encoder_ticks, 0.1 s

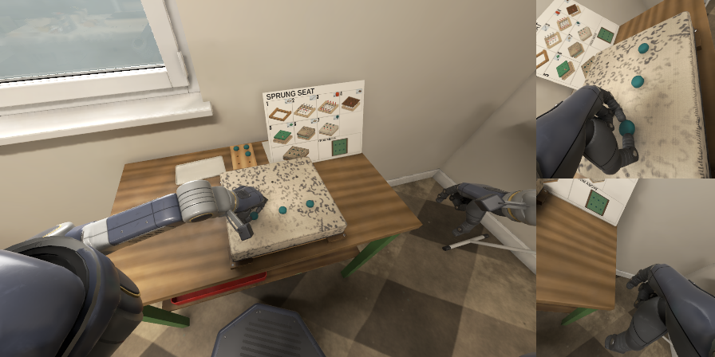R joints 90 73 -77 107 72 -70 9, 447 -392 165, 0 0 -100, 100 7 0, 54, tips 15 0 124, 15 94 125, 6 44 75, -10 41 66, -21 39 59. L joints 67 58 -101 129 38 -67 32, 386 113 89, 4 -3 -100, -85 52 -5, 11, tips 17 -29 107, 18 -63 108, 7 -46 63, -10 -42 56, -22 -42 51. Torso joints 514. Base. Head 11 50. Camera 108 14 611, 63 13 -77, 19 -98 0
3076,2878,1171,3262,2862,1251,2146,54,15,0,124,15,94,125,6,44,75,-10,41,66,-21,39,59,2815,2708,900,3512,2482,1283,2409,11,17,-29,107,18,-63,108,7,-46,63,-10,-42,56,-22,-42,51,514,0,0,2048,2176,2615

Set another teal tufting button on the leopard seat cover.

3076,2878,1171,3262,2862,1251,2146,54,15,0,124,15,95,125,6,44,75,-10,40,65,-21,39,59,2818,2702,889,3508,2472,1290,2408,0,17,-34,105,18,-57,105,7,-45,63,-10,-42,56,-21,-41,51,514,0,0,2048,2175,2615
